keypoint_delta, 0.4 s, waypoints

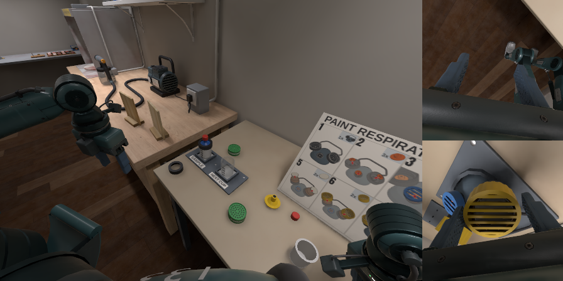R 314 436 37, 24 93 -29, -7 32 95, 80. L -266 334 312, 0 100 1, 94 0 -35, 66. Base. Head 23 38. Camera 1352, 0 62 78, 100 0 0

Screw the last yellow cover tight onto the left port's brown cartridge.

R500499499553495525447505478 B500500500
